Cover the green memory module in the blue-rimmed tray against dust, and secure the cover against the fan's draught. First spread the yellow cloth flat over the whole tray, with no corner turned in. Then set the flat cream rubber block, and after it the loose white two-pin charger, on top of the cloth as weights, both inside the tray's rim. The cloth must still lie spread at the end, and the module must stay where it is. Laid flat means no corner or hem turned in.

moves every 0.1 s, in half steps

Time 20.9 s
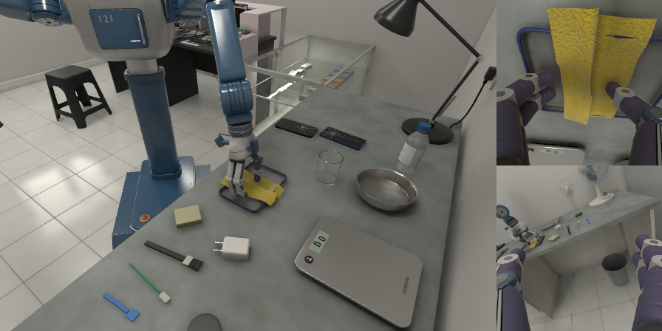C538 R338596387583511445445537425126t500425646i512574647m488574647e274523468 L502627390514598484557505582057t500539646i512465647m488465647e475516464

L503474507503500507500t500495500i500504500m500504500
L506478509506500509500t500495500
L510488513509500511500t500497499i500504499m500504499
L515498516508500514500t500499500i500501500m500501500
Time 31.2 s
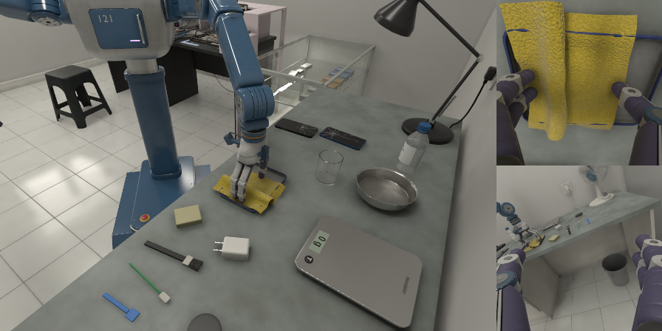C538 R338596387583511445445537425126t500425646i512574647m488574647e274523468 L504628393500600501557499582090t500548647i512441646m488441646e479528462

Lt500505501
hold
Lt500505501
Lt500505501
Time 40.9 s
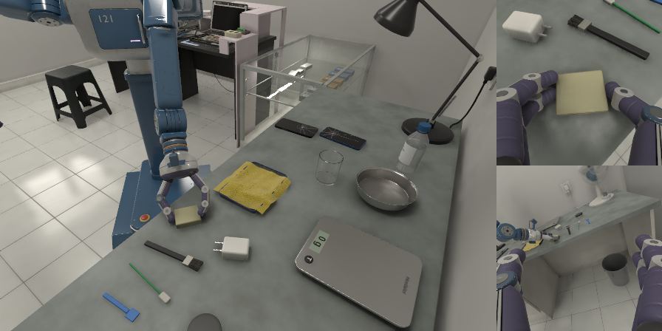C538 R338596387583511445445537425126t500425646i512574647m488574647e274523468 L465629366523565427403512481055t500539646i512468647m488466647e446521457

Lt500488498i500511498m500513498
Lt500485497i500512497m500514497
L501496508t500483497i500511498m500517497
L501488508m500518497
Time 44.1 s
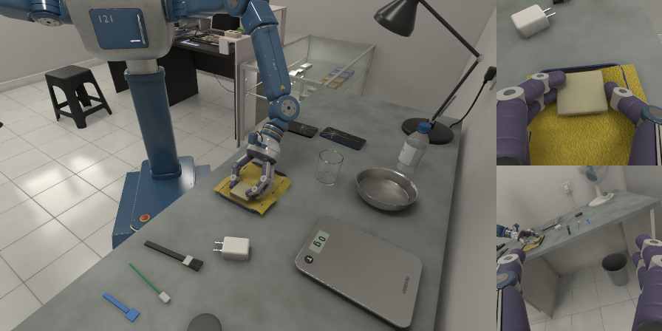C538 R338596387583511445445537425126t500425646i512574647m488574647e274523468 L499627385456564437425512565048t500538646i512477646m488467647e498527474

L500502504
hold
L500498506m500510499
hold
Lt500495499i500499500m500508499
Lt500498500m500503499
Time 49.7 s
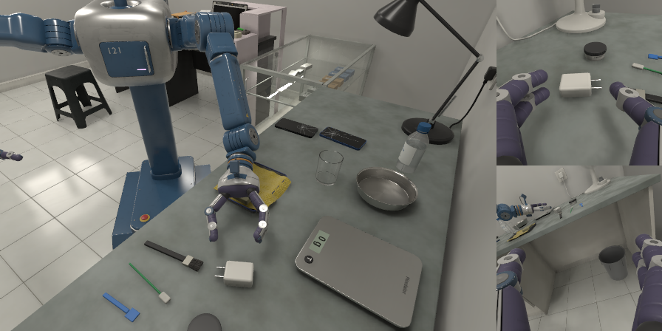C538 R338622387583511445445537425126t500425646i512574647m488574647e275548467 L495617342496535406401514509073t500546646i512455647m488456646e476547462

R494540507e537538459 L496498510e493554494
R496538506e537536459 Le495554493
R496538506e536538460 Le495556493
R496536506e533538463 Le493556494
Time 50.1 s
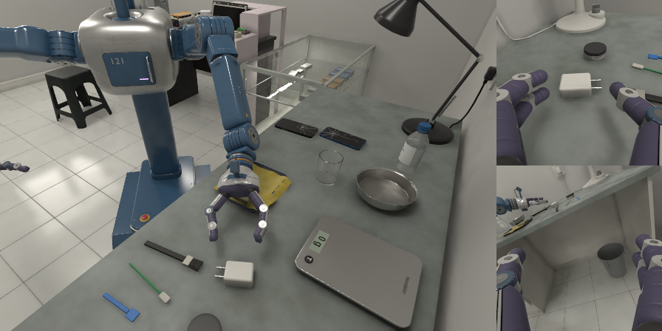C538 R338632387583511445445537425126t500425646i512574647m488574647e275557466 L495617342496535406401514509073t500546646i512455647m488456646e476549464

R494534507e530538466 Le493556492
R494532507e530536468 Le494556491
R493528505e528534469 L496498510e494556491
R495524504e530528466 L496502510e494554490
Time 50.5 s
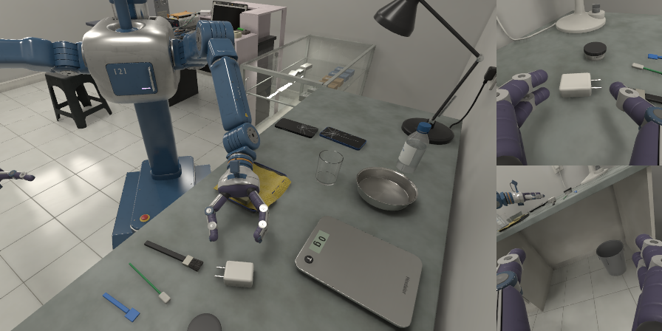C538 R338640387583511445445537425126t500425646i512574647m488574647e275566467 L495617342496535406401514509073t500546646i512455647m488456646e476553466

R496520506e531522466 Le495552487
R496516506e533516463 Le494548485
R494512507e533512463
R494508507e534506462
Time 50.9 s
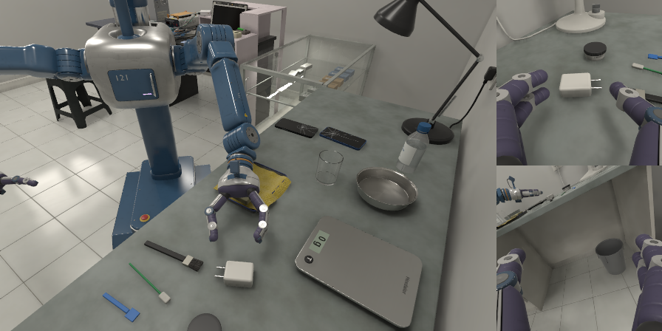C538 R338644387583511445445537425126t500425646i512574647m488574647e275570467 L495617342496535406401514509073t500546646i512455647m488456646e476555468

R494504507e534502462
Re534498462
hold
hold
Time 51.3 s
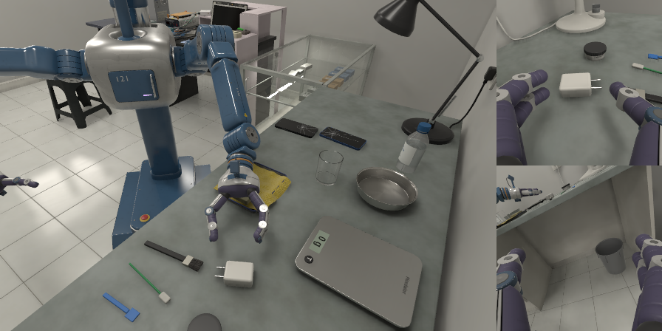C538 R338645387583511445445537425126t500425646i512574647m488574647e275571467 L495617342496535406401514509073t500546646i512455647m488456646e476555468

L497504499m500501501
L498508486t500495500i500504500m500504501
L501516470t500497500i500503500m500502500
L500522463t500494500i500505500m500505500
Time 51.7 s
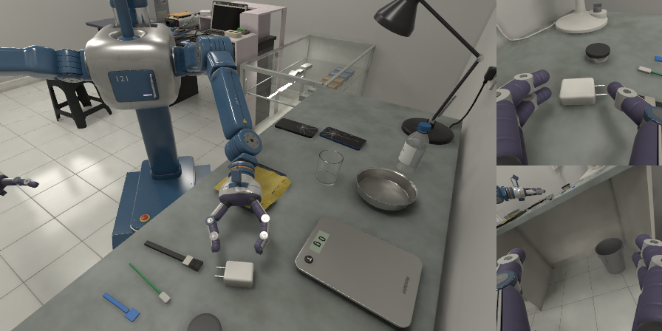C538 R338645387583511445445537425126t500425646i512574647m488574647e275571467 L496620335496535407401514510067t500543646i512458647m488458647e475562465

L500530472t500500499i500501500m500500499
L497534488t500501500m500499500
L494528507
L492520516m500499500
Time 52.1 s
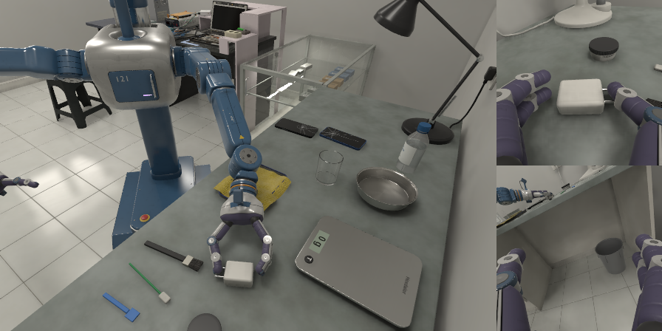C538 R338645387583511445445537425126t500425646i512574647m488574647e275571467 L496626329496535407401514510067t500543645i512459647m488458647e474577460

L491508521
hold
hold
hold
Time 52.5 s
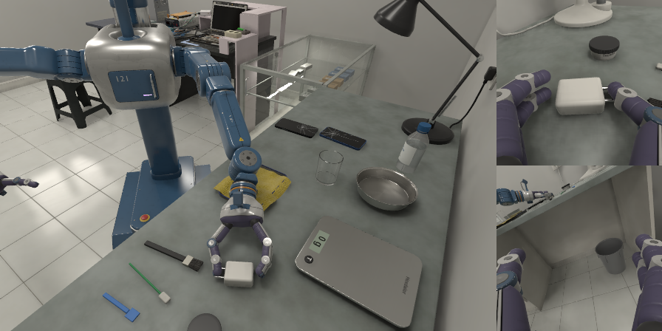C538 R338645387583511445445537425126t500425646i512574647m488574647e275571467 L496627328496535406401514509068t500543646i512459647m488458647e474579460

hold
hold
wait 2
Lt500488500i500512500m500512500
hold
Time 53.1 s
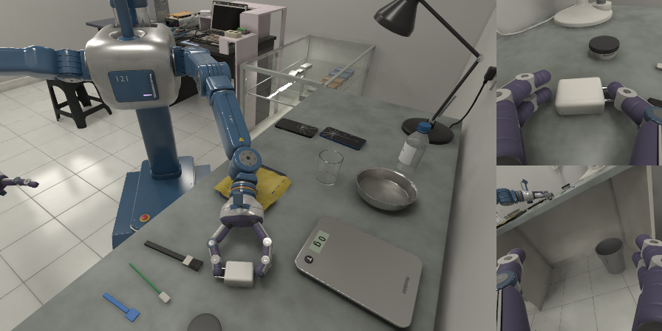C538 R338645387583511445445537425126t500425646i512574647m488574647e275571467 L496627328496535406401514509064t500541646i512460647m488460647e474579460

Lt500489500m500511500
Lt500500499i500499499m500500499
Lt500495498i500501499m500504499
Lt500489497i500505498m500509498
hold
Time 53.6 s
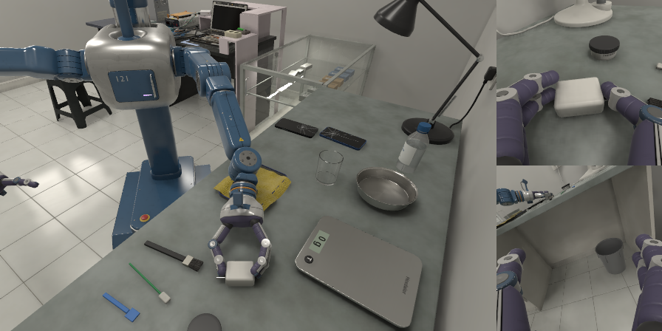C538 R338645387583511445445537425126t500425646i512574647m488574647e275571467 L496627328496535406401514509049t500533645i512470646m488465646e474579460

Lt500485497i500510498m500515497
L492498527500500500500i500508499m500517497
hold
Lt500486497i500504500m500519497
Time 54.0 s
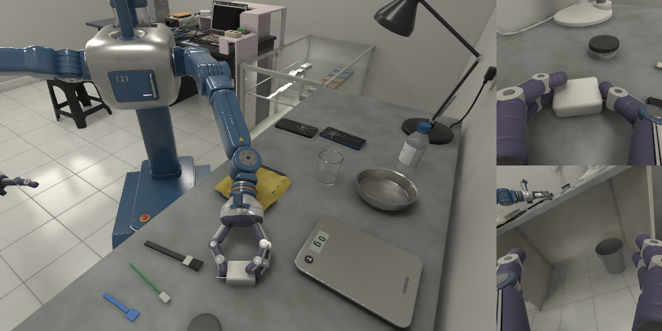C538 R338645387583511445445537425126t500425646i512574647m488574647e275571467 L496627329496535407401514509042t500531645i512479644m488464646e474578460

hold
Lt500487497i500501500m500519497
Lt500489497i500499500m500516497
Lt500490498m500515498
Lt500491499i500497501
L491498525t500492499m500514498
Lm500516497
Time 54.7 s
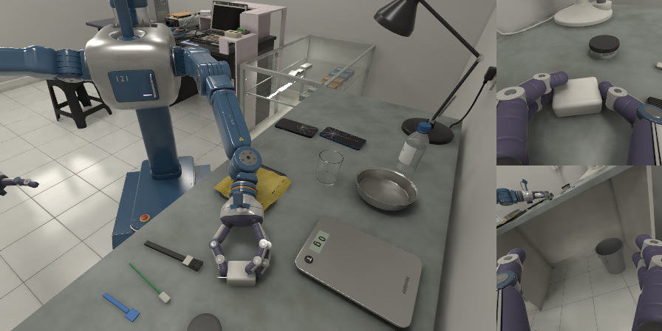C538 R338645387583511445445537425126t500425646i512574647m488574647e275571467 L496627329496535407401514509042t500531645i512479645m488464647e474578460

Lt500492498m500514498
Li500499500m500513498
L491496525t500493498i500498500
L491490525m500514498
L492480529t500492498i500499500m500515498
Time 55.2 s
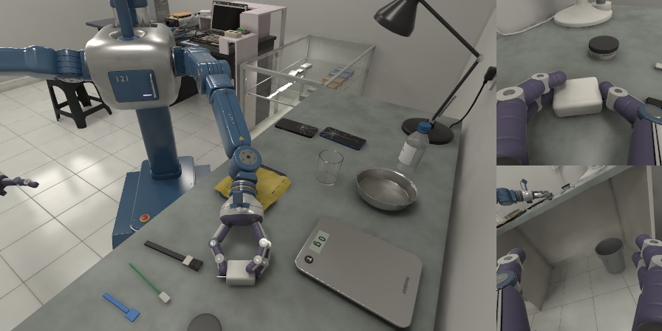C538 R338645387583511445445537425126t500425646i512574647m488574647e275571467 L496626329496535407401514509044t500532645i512477645m488464647e474577460

L493464535t500490498i500502500m500516498
L496450545497502499500t500488497i500503499m500516497
L502452564497506499500
L510466582497512499500m500517497
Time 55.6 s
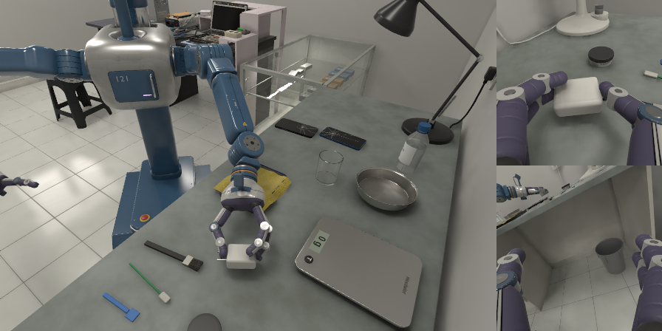C538 R338645387583511445445537425126t500425646i512574647m488574647e275571467 L497617335495534406402514511042t500531645i512479645m488464647e476564464

L516480593499516498500i500501500
L522492597500520500500
L523498599500522500500
L523500599500524500500t500490498i500499500m500515497
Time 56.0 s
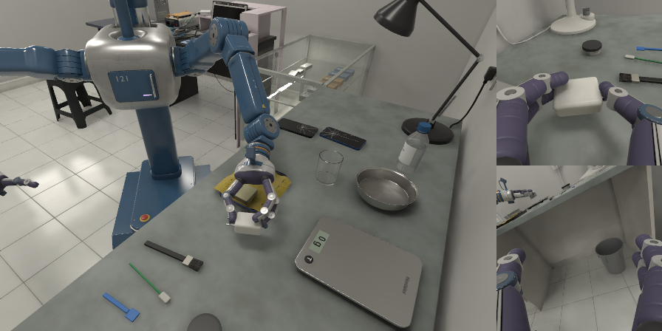C538 R338645387583511445445537425126t500425646i512574647m488574647e275571467 L501615353483533407404515523042t500531645i512480645m488465647e487551476

L525500598500524500500m500514497
L526500597502526499500
L526500595502526499500m500515497
L527500595502524499500
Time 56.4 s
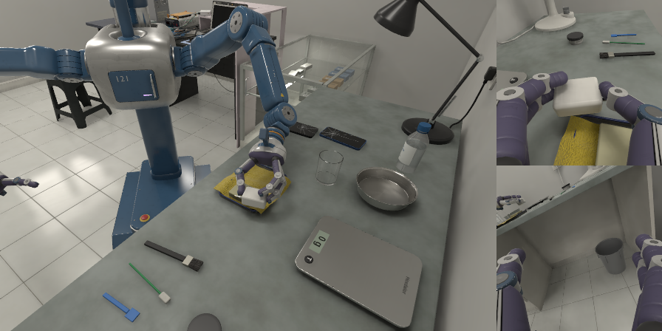C538 R338645387583511445445537425126t500425646i512574647m488574647e275571467 L505615372466533412410515540043t500531645i512479645m488464647e501549491

L528500596502524499500t500489498i500501500m500517497
L528500596502522499500
L529500598503522501500
L532500599503520501500m500516497
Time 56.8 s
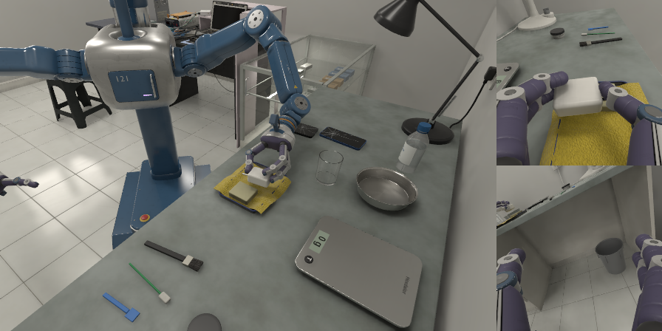C538 R338645387583511445445537425126t500425646i512574647m488574647e275571467 L509615388454533417416516553042t500531645i512479644m488464647e514552508

L527510588502516499500t500490498i500499500m500514497
L520522572502512499500t500491498
L514526544i500498501m500514498
L509524522m500515497
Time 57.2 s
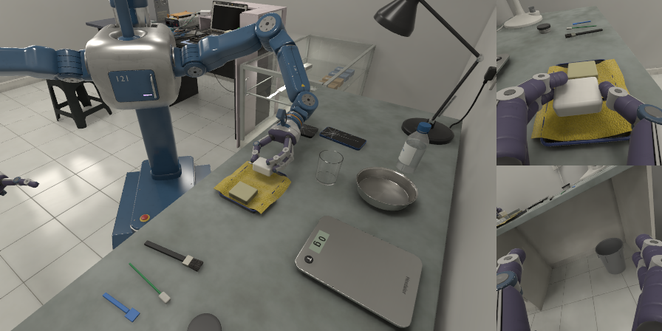C538 R338645387583511445445537425126t500425646i512574647m488574647e275571467 L513618404445533423423515561043t500531645i512479645m488464647e521560520

Lm500516497
L502502510502500499500
hold
L501496513502500499500
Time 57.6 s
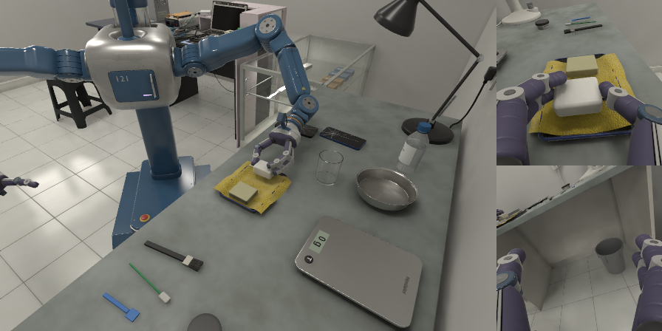C538 R338645387583511445445537425126t500425646i512574647m488574647e275571467 L513621404445533423423515562043t500531645i512478645m488464647e521561519

hold
hold
L502496510
hold
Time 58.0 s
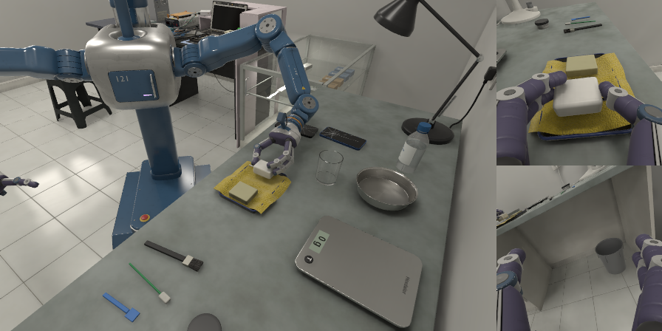C538 R338645387583511445445537425126t500425646i512574647m488574647e275571467 L513621404445534424423515562043t500531645i512478645m488464647e521561519

L502498510m500515498
L499504509
L499510509
L499514509
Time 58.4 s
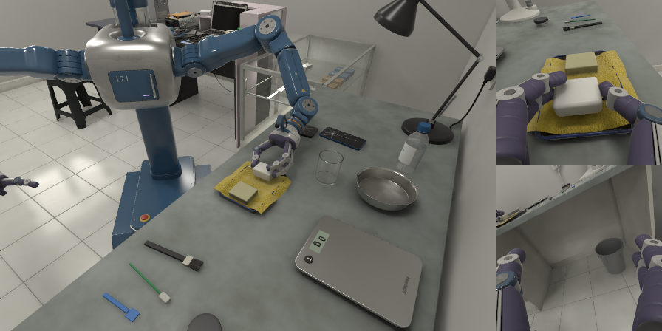C538 R338645387583511445445537425126t500425646i512574647m488574647e275571467 L513623404445534424423515562043t500531645i512478645m488464647e521561518

L501512508
L501508508
L501502508
hold
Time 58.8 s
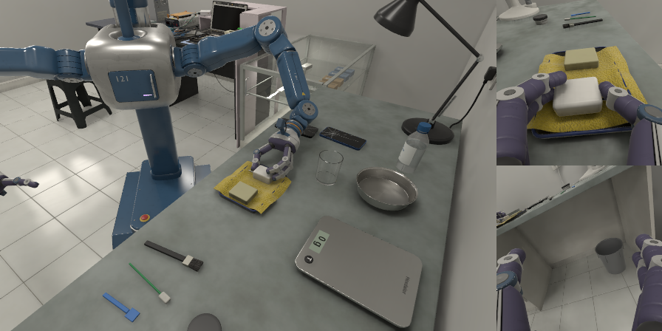C538 R338645387583511445445537425126t500425646i512574647m488574647e275571467 L513625403445534424423515562043t500531645i512478645m488464647e521561516

Lt500492499
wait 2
Lm500513497
hold
L501496508
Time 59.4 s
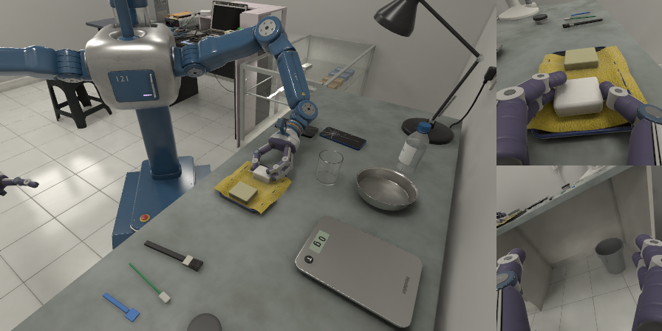C538 R338645387583511445445537425126t500425646i512574647m488574647e275571467 L513625403445534424423515562044t500532646i512478645m488465647e521561516

Lt500492498i500499500m500512498
L501496508m500513498
hold
Lt500491498i500501499m500514497
Lt500493499i500501500m500511499
Lt500498500m500504500
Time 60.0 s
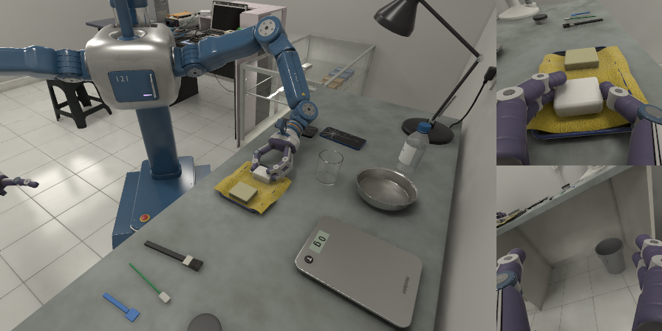C538 R338645387583511445445537425126t500425646i512574647m488574647e275571467 L513625403445534424423515562044t500532646i512478645m488465647e520561515

Lt500501500i500498501m500499500
Lt500503500i500496500m500497500
Lt500505500i500494500m500495500
Lt500511500i500484501m500489500
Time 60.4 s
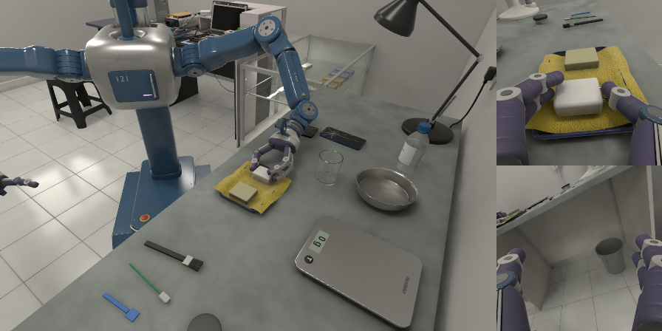C538 R338645387583511445445537425126t500425646i512574647m488574647e275571467 L513625403445534424423515562050t500535646i512474645m488462647e520561515

Lt500508500i500485501m500494500
Lm500499500
Li500494500m500503499
hold
L502494510
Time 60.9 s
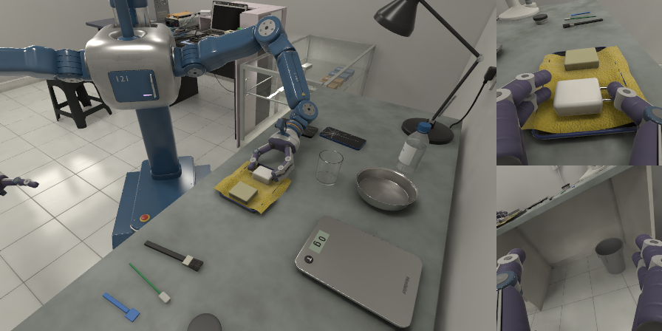C538 R338645387583511445445537425126t500425646i512574647m488574647e275571467 L513625403445534424423515562067t500543646i512459646m488458647e520561516

L502486510
L502472510
L500450511
L500426511
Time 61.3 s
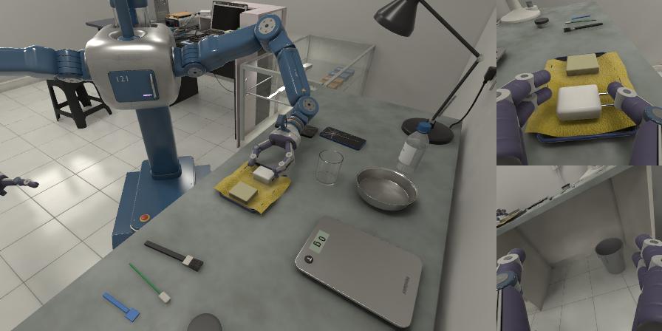C538 R338645387583511445445537425126t500425646i512574647m488574647e275571467 L513620403445534424423515562067t500543646i512459646m488459646e521560518

L501412513
L501410513
L501426513
L500450511
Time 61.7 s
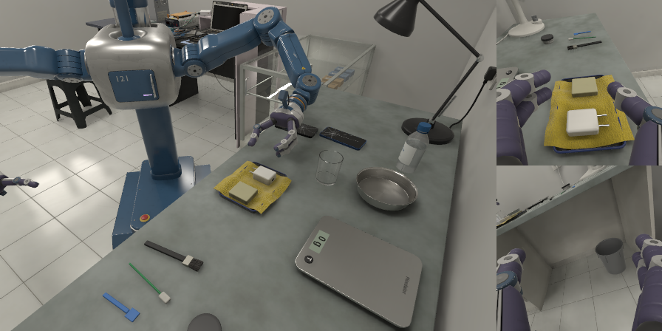C538 R338645387583511445445537425126t500425646i512574647m488574647e275571467 L513603403445534424423515562067t500543646i512459646m488459646e520555524

L500474511
hold
hold
L501498513
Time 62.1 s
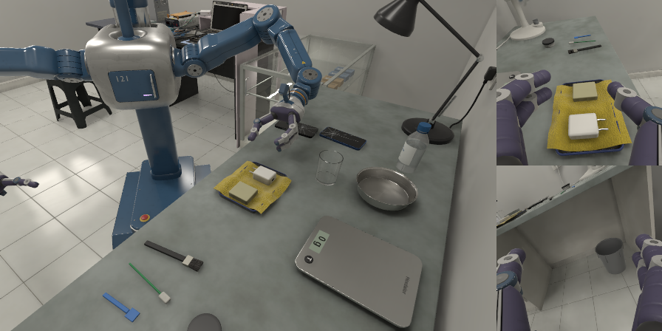C538 R338645387583511445445537425126t500425646i512574647m488574647e275571467 L513600403445534424423515562067t500543646i512459646m488459646e519554525

L501494513t500506500i500494500m500494500
L501480513t500518500i500482500m500482500
L500464511t500528500i500471500m500471500
L500456511t500525500i500474500m500474500
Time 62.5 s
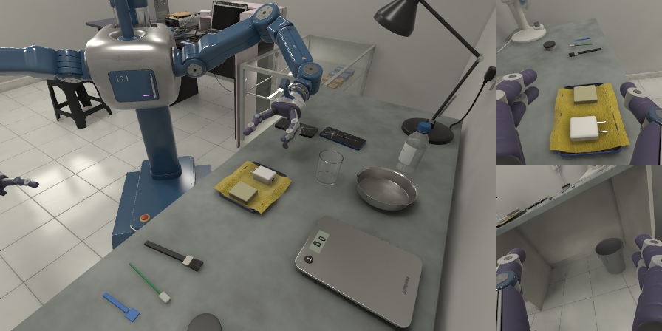C538 R338645387583511445445537425126t500425646i512574647m488574647e275571467 L513596403445534424423515562111t500565647i512437647m488437647e519553525

L498460512t500515499
L500472511t500506499i500494499
Lt500503499m500498500
Lt500501500
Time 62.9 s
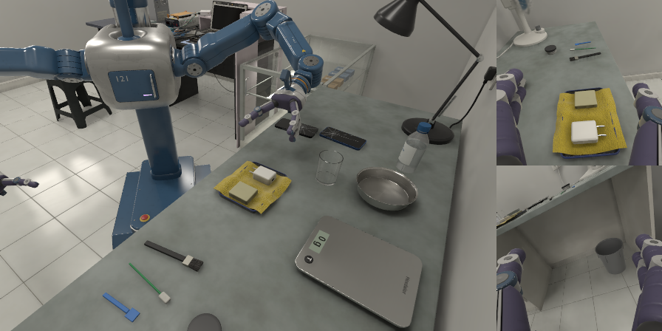C538 R338645387583511445445537425126t500425646i512574647m488574647e275571467 L513591403445534424423515562126t500575645i512426646m488426647e518551526

hold
hold
hold
hold
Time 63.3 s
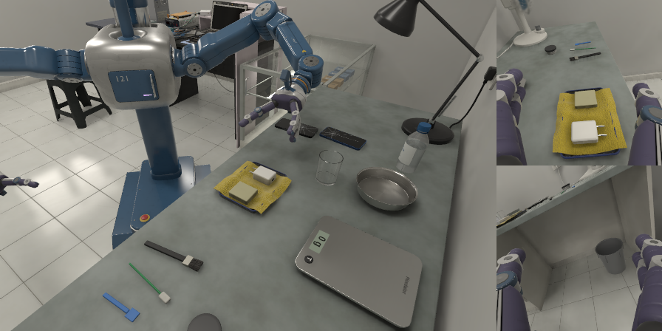C538 R338645387583511445445537425126t500425646i512574647m488574647e275571467 L513591403445534424423515562126t500575646i512426646m488426647e518551526

hold
hold
hold
hold
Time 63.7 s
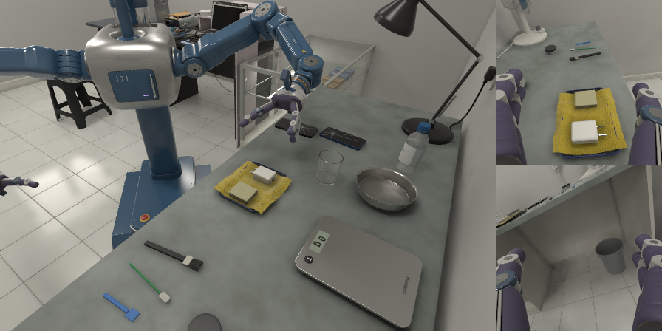C538 R338645387583511445445537425126t500425646i512574647m488574647e275571467 L513591403445534424423515562126t500575646i512426646m488426647e518551526

done
